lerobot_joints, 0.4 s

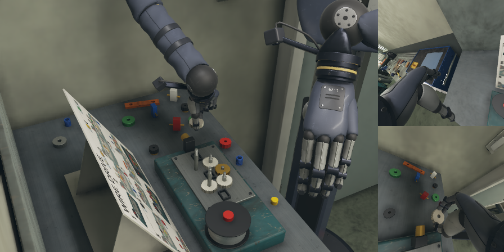R joints -19 74 -38 129 62 -90 -141, 112 -359 975, 1 0 -100, -98 -19 -1, 31, tips 15 24 124, 25 70 126, 6 69 125, -10 42 57, -22 41 51. L joints 94 7 -94 101 -124 89 -85, 502 -78 1239, 0 0 -100, -100 0 0, 96, tips 15 12 123, 21 -106 124, 4 -106 125, -13 -107 122, -28 -104 102. Torso joints 931. Camera 1074 -126 1739, -76 -20 -62, -26 97 0
{"right_j1.pos": -18.5, "right_j2.pos": 74.3, "right_j3.pos": -37.8, "right_j4.pos": 129.0, "right_j5.pos": 61.8, "right_j6.pos": -89.6, "right_j7.pos": -141.0, "right_grip.pos": 32, "right_thumb_x.pos": 15.2, "right_thumb_y.pos": 23.7, "right_thumb_z.pos": 124.2, "right_index_x.pos": 24.5, "right_index_y.pos": 69.7, "right_index_z.pos": 125.6, "right_middle_x.pos": 6.4, "right_middle_y.pos": 69.4, "right_middle_z.pos": 125.3, "right_ring_x.pos": -10.0, "right_ring_y.pos": 41.6, "right_ring_z.pos": 56.8, "right_little_x.pos": -21.6, "right_little_y.pos": 40.9, "right_little_z.pos": 51.4, "left_j1.pos": 94.1, "left_j2.pos": 7.3, "left_j3.pos": -93.8, "left_j4.pos": 101.4, "left_j5.pos": -123.5, "left_j6.pos": 89.2, "left_j7.pos": -84.5, "left_grip.pos": 100, "left_thumb_x.pos": 15.0, "left_thumb_y.pos": 12.0, "left_thumb_z.pos": 123.1, "left_index_x.pos": 21.1, "left_index_y.pos": -105.6, "left_index_z.pos": 124.2, "left_middle_x.pos": 4.0, "left_middle_y.pos": -106.2, "left_middle_z.pos": 125.3, "left_ring_x.pos": -12.6, "left_ring_y.pos": -106.9, "left_ring_z.pos": 121.5, "left_little_x.pos": -28.2, "left_little_y.pos": -104.4, "left_little_z.pos": 102.2, "t1.pos": 931.2}

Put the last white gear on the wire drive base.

{"right_j1.pos": 2.0, "right_j2.pos": 67.4, "right_j3.pos": -37.2, "right_j4.pos": 128.3, "right_j5.pos": 73.8, "right_j6.pos": -108.3, "right_j7.pos": -139.0, "right_grip.pos": 17, "right_thumb_x.pos": 16.1, "right_thumb_y.pos": 41.1, "right_thumb_z.pos": 120.1, "right_index_x.pos": 23.0, "right_index_y.pos": 60.7, "right_index_z.pos": 123.5, "right_middle_x.pos": 6.2, "right_middle_y.pos": 61.8, "right_middle_z.pos": 123.0, "right_ring_x.pos": -10.0, "right_ring_y.pos": 42.6, "right_ring_z.pos": 55.8, "right_little_x.pos": -21.6, "right_little_y.pos": 41.9, "right_little_z.pos": 50.4, "left_j1.pos": 94.2, "left_j2.pos": 7.4, "left_j3.pos": -93.7, "left_j4.pos": 101.3, "left_j5.pos": -123.4, "left_j6.pos": 89.1, "left_j7.pos": -84.7, "left_grip.pos": 100, "left_thumb_x.pos": 15.0, "left_thumb_y.pos": 12.0, "left_thumb_z.pos": 123.1, "left_index_x.pos": 21.1, "left_index_y.pos": -105.6, "left_index_z.pos": 124.2, "left_middle_x.pos": 4.0, "left_middle_y.pos": -106.2, "left_middle_z.pos": 125.3, "left_ring_x.pos": -12.6, "left_ring_y.pos": -106.9, "left_ring_z.pos": 121.5, "left_little_x.pos": -28.2, "left_little_y.pos": -104.4, "left_little_z.pos": 102.2, "t1.pos": 930.3}
